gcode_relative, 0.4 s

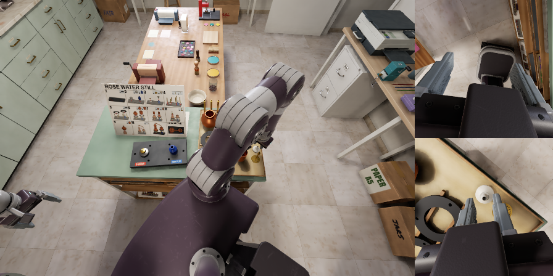R -4 -562 83, -4 -24 -97, -99 17 0, 30. L 523 216 198, 0 0 -100, 0 -100 0, 94. Base. Head -55 60. Camera -21 -56 880, 28 -41 -86, -82 -57 0

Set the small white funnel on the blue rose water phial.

T1 G91 G1 X0.4 Y-1.6 Z-30.3
T2 G91 G1 X0.1 Y-0.4 Z0.1
